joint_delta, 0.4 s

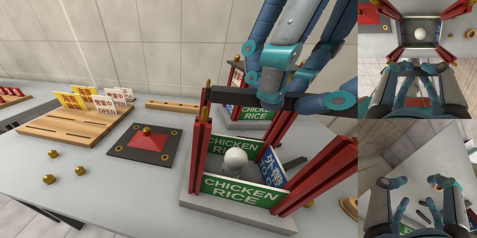R joints 81 88 -101 114 -89 60 120, 388 -417 130, 1 0 -100, -19 98 0, 55, tips 0 -34 123, 34 0 123, 0 34 123, -34 0 123. L joints 102 19 -74 107 -80 86 65, 287 -45 263, -1 1 -100, 72 -69 -1, 22, tips 0 18 122, 18 0 122, 0 -17 122, -17 0 122. Torso joints 418. Base. Head 15 35. Camera 162 22 307, 79 21 -57, 26 -97 0

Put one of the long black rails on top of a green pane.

R500500500500500500499499t500500500i500500500m500500500r501500500 L500485495477492496492485t500493497i488501494m501511495r511501495 B500500500 E500500
